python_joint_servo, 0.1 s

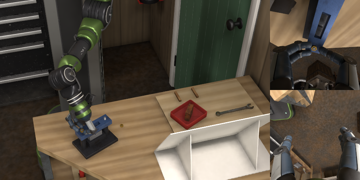R joints -2 55 20 1 -115 2, 661 -198 184, 0 0 -100, 100 0 0, 126, tips 0 -75 146, 12 74 147, -12 74 147. L joints -13 20 67 -38 -74 -104, 615 168 101, 0 -1 -100, 55 83 -1, 16, tips 0 17 130, 12 -16 131, -12 -16 131. Torso joints 828. Base. Camera 1667 448 1285, -74 -6 -67, -8 100 0
right.servo_j([-0.035, 0.956, 0.352, 0.024, -2.005, 0.037])
right.gripper.move(0.126)
right.move_thumb(0.000, -0.075, 0.146)
right.move_index(0.012, 0.074, 0.147)
right.move_middle(-0.012, 0.074, 0.147)
left.servo_j([-0.219, 0.347, 1.176, -0.665, -1.292, -1.822])
left.gripper.move(0.016)
left.move_thumb(0.000, 0.017, 0.130)
left.move_index(0.012, -0.016, 0.131)
left.move_middle(-0.012, -0.016, 0.131)
torso.move(0.828)
base.move(0.000, 0.000, 0.000)

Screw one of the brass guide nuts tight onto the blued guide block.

left.servo_j([-0.229, 0.473, 0.983, -0.688, -1.594, -1.352])
left.move_middle(-0.012, -0.016, 0.130)
